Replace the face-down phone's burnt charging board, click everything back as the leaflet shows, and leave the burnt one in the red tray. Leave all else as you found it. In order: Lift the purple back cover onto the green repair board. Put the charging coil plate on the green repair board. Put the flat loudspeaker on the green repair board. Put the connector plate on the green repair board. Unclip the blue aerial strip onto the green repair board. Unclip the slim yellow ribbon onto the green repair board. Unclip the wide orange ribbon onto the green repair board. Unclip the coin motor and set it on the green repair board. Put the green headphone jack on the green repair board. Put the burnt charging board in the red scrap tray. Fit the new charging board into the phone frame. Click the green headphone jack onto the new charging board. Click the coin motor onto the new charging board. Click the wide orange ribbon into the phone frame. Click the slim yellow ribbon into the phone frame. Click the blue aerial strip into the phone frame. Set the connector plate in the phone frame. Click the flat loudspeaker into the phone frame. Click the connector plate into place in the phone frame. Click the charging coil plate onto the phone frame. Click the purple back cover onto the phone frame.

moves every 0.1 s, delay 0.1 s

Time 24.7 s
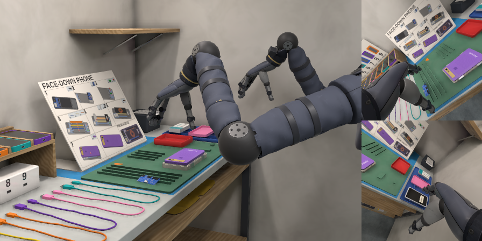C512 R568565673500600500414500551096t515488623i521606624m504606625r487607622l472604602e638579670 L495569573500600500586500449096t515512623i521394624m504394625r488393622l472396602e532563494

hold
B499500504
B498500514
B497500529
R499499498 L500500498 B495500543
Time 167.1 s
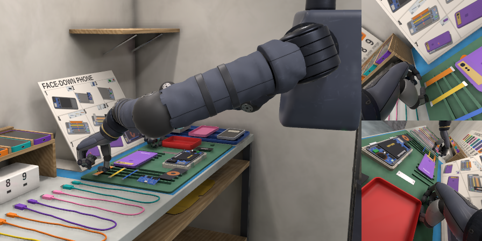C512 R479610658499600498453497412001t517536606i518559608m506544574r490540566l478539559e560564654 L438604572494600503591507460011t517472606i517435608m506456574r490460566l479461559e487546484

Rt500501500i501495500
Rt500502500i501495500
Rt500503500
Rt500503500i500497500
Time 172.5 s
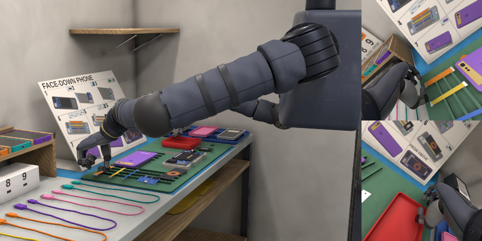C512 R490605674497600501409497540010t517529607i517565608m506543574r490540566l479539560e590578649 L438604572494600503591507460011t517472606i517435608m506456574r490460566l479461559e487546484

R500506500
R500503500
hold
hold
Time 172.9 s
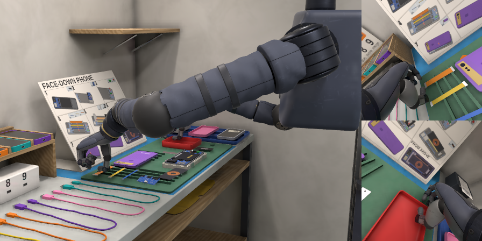C512 R490607674497600501409497540010t517529607i517565608m506543574r490540566l479539560e590579649 L438604572494600503591507460011t517472606i517435608m506456574r490460566l479461559e487546484

Rt500504500i500497500
Ri500496500
Rt500504500
Ri500496500
Ri501496500
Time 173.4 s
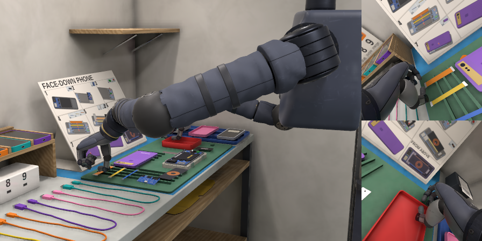C512 R490607674497600501409497540004t517533607i518562608m506543574r490540566l479539560e590579649 L438604572494600503591507460011t517472606i517435608m506456574r490460566l479461559e487546484

Rt500501500i501496500
Rt500502500i500495500
Rt500503500i500496500
Ri500495500
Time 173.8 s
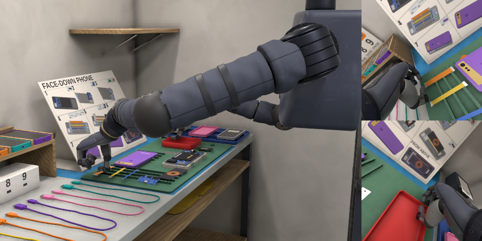C512 R490607674497600501409497540000t517535607i518557608m506543574r490540566l479539560e590579649 L438604572494600503591507460011t517472606i517435608m506456574r490460566l479461559e487546484

Rt500503500i501495500
Ri501496499
Rt500503499i500500499
Rt500500499i500499499
Rt500502498i500496498m500500498r500501498l500500498
Ri501494498m501500497r500500497
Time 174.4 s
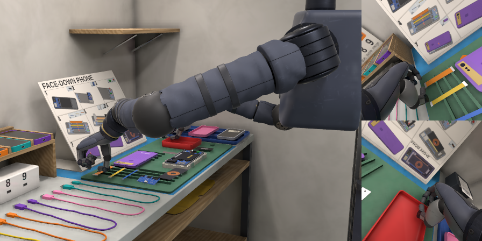C512 R490607674497600501409497540000t517538607i519554608m506543574r490540566l479539560e590579649 L438604572494600503591507460011t517472606i517435608m506456574r490460566l479461559e487546484

Rt501503498m501500497r500500497l500500497
Rt501504498m500500497r500500497
Rm500500497r500500497l501500498
Rm500500497r500500497l501501498
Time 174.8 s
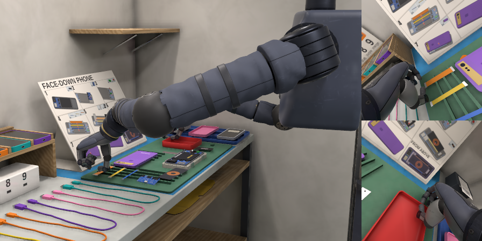C512 R490607674497600501409497540000t518538606i519552608m507543570r490540562l479540557e590579649 L438604572494600503591507460011t517472606i517435608m506456574r490460566l479461559e487546484

Rm500500497r500500497l500501498
hold
Rm500501498r499501498l500500498
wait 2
R498500502
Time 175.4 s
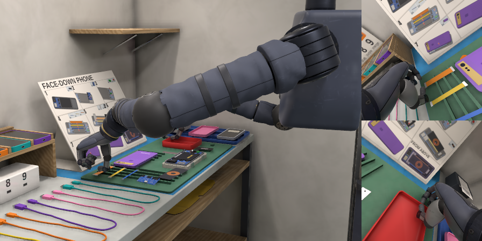C512 R490607674497600501409497540000t518538606i519552608m507544566r490541558l479540553e590579649 L438604572494600503591507460011t517472606i517435608m506456574r490460566l479461559e487546484

R496500505m500500499r500502499l500501499
R493500508
R491500510
R489499511
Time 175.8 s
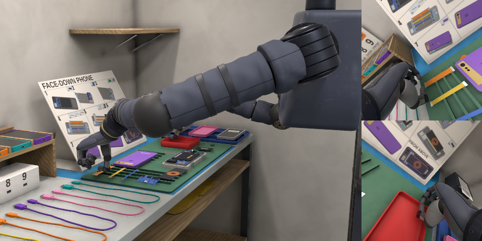C512 R488607677497600501409497540000t518538606i519552608m507544565r490543557l478541552e587578650 L438604572494600503591507460011t517472606i517435608m506456574r490460566l479461559e487546484

R489499511
R490499510
R493500507
R496500504
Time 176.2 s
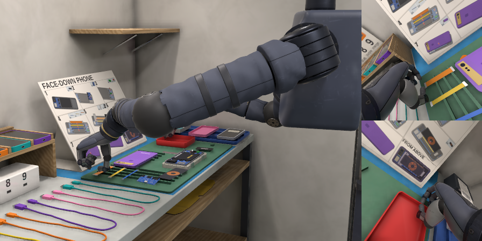C512 R484607681497600501409497540000t518538606i519552608m507544565r490543557l478541552e583576650 L438604572494600503591507460011t517472606i517435608m506456574r490460566l479461559e487546484

R498500502t500503498i500497498
Rt500501499i500499499
Rt500499500i500501500
R500499500t500498500i500502500
Rt500497500i500504500
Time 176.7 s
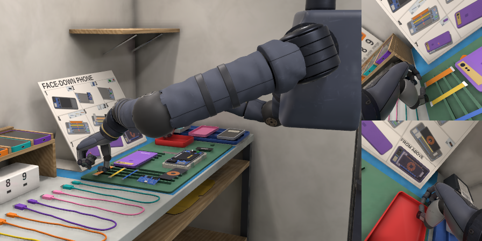C512 R483607682497600501409497540000t518536606i519553608m507544565r490543557l478541552e582576651 L438604572494600503591507460011t517472606i517435608m506456574r490460566l479461559e487546484

Rt500495500i500504500
Rt500494500i499509500m500499504r500500503l500500502
Rt500497500i499507500m500500506r500500504l500500503
Rm500499507r500500504l501498505
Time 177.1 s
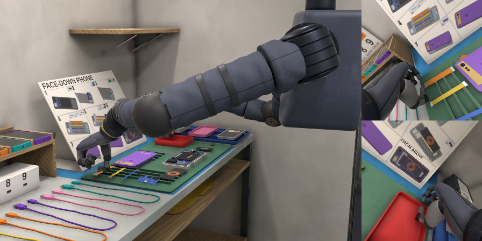C512 R483607682497600501409497540006t517531606i519560608m507544567r490542559l478541553e582576651 L438604572494600503591507460011t517472606i517435608m506456574r490460566l479461559e487546484

Rm500500505r500498505l500499503
Rm500500503
Rm500500502r500498503l500500502
Rr500500502
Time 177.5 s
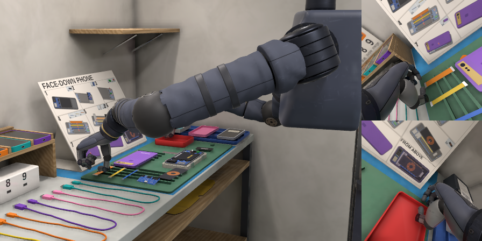C512 R483607682497600501409497540007t517531606i518563608m507543574r490540565l478540558e582576651 L438604572494600503591507460011t517472606i517435608m506456574r490460566l479461559e487546484

R500498500r500500502
R500495500r500500501l501500501
R500489500
R500485500l501499501
R500489500
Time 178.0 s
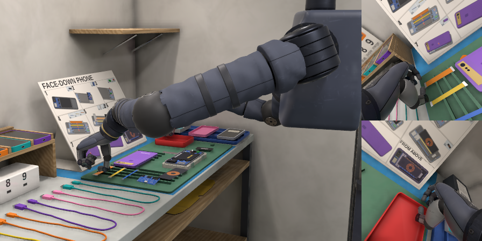C512 R483604682497600501409496540007t517531606i518563608m507543574r490540566l479540559e582575651 L438604572494600503591507460011t517472606i517435608m506456574r490460566l479461559e487546484

hold
hold
hold
R500492500t500501500i500498499
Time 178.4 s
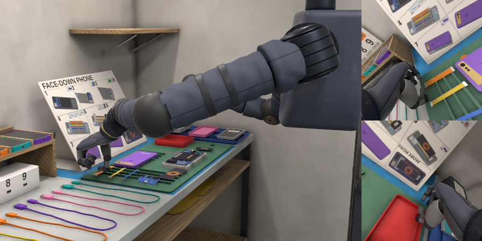C512 R483602682497600501409497540007t517531606i518563608m507543574r490540566l479539560e581575652 L438604572494600503591507460011t517472606i517435608m506456574r490460566l479461559e487546484

R501484498t500504499i500496498m500500498r500500497l500500498
R504484492500499500500t500501500i500498499m499500500r500500499l500501500
R509490483500496499500i500501500r500500501l500500501
R515495470500493500500l500500501
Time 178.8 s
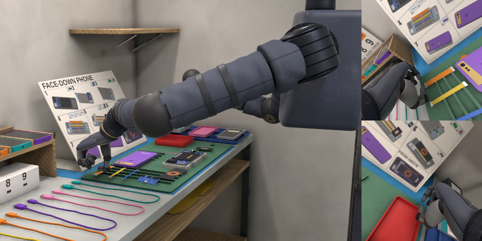C512 R484597680497600501408497539003t517533606i518560607m506543573r490540565l479539559e581574653 L438604572494600503591507460011t517472606i517435608m506456574r490460566l479461559e487546484

R520498459500491500500i500501501r500500501
R523500453500490500500
R524500451500489500500
R523500451500489500500
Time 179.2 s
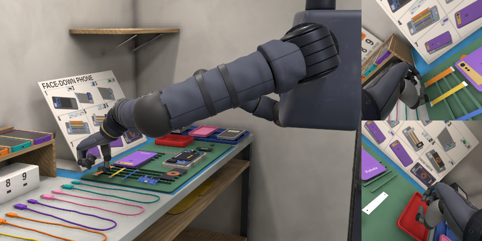C512 R492596663496600501404496527005t517532606i518562608m506543574r490540566l479539560e590577651 L438604572494600503591507460011t517472606i517435608m506456574r490460566l479461559e487546484

R523501452499489499500
R523501452499489499500
R523501452499489500500
R521502455500490500500
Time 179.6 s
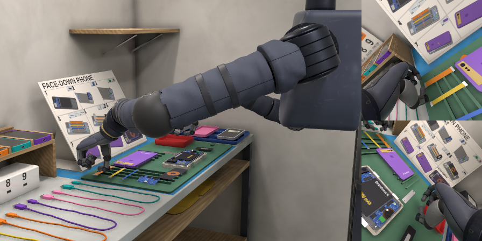C512 R503596639496600501400496509005t517532606i518562608m506543574r490540566l479539560e602579648 L438604572494600503591507460011t517472606i517435608m506456574r490460566l479461559e487546484

R519505460500491500500
R514508471499493500500
R509509482499496499500e509504491
R504508492500498499500e504504493
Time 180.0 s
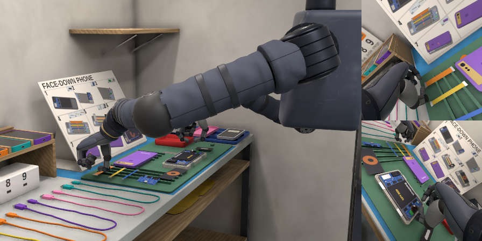C512 R509598627496600500400496499005t517532606i518562608m506543574r490540566l479539560e607581645 L438604572494600503591507460011t517472606i517435608m506456574r490460566l479461559e487546484

R501506498500499500500
R500503500
R500501500
hold
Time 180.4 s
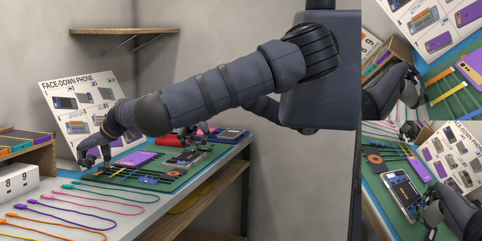C512 R510600626496600500400496498005t517532606i518562608m506543574r490540566l479539560e609582643 L438604572494600503591507460011t517472606i517435608m506456574r490460566l479461559e487545484

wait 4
R499505501500497500500
R499510501500495500500
R499511501500496500500
R500508500
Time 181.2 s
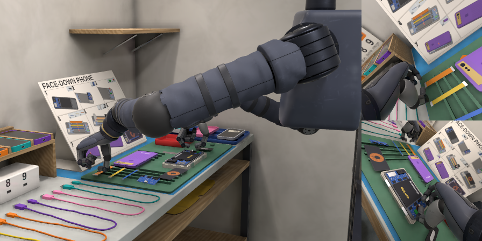C512 R510602626496600500400496494005t517532606i518562608m506543574r490540566l479539560e609581644 L438604572494600503591507460011t517472606i517435608m506456574r490460566l479461559e487545484

R500506499
R500504499
hold
hold
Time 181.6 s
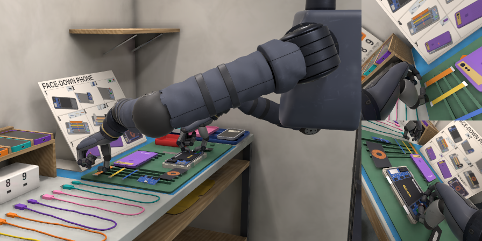C512 R509605626496600500400496493005t517532606i518562608m506543574r490540566l479539560e610581643 L438604572494600503591507460011t517472606i517435608m506456574r490460566l479461559e487545484

Rt500504501i500496500
Ri500495500
Ri500495500
Rt500502500i500495500
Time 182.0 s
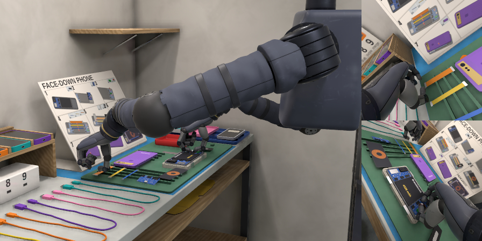C512 R510605626496600500400496493001t517535606i518559608m506543574r490540566l479539560e610581643 L438604572494600503591507460011t517472606i517435608m506456574r490460566l479461559e487545484

Ri501495500
Rt500502500i501494499
Rt500502500
Rt500498500i500499499
